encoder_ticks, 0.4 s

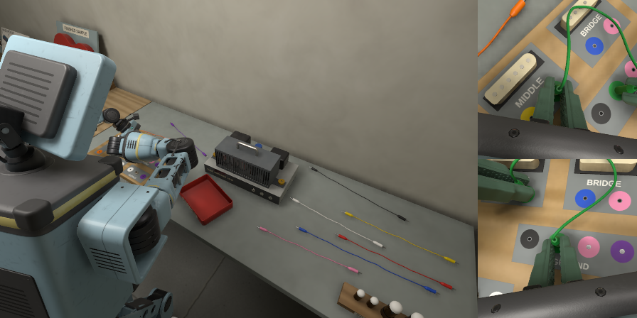R joints 99 0 -99 86 43 -81 95, 531 78 52, 59 1 -81, -1 -100 -2, 9. L joints 101 29 -98 66 118 -51 -56, 622 111 50, 12 -58 -81, -98 -18 -1, 9. Torso joints 458. Base. Camera -203 -558 864, 70 16 -70, 22 -98 -1
3170,2051,922,3030,2532,1132,3127,9,3197,2379,935,2795,3387,1466,1405,9,458,0,0,2048

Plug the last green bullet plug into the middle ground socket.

3162,2048,920,3014,2542,1141,3117,0,3192,2372,930,2781,3381,1463,1403,0,456,0,0,2048
